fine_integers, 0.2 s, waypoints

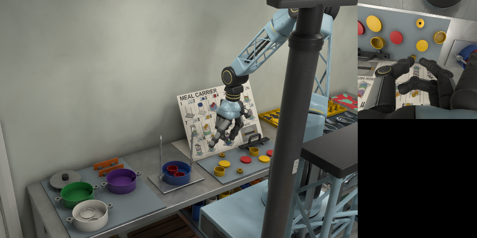R 610 -252 139, -1 2 -100, -4 100 2, 10, tips 0 -19 176, 30 123 158, 0 14 178, -30 -26 119. Base. Camera -506 774 972, 74 -51 -45, -56 -83 2
61032,-25173,13921,664,-31342,-297,1026,0,-1925,17592,3034,12300,15850,0,1431,17840,-3034,-2552,11935,0,0,0

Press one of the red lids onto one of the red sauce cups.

59033,-29619,11302,-394,-31391,-51,999,0,-1909,17596,3034,12294,15856,0,1419,17844,-3034,-2544,11956,10,0,-3
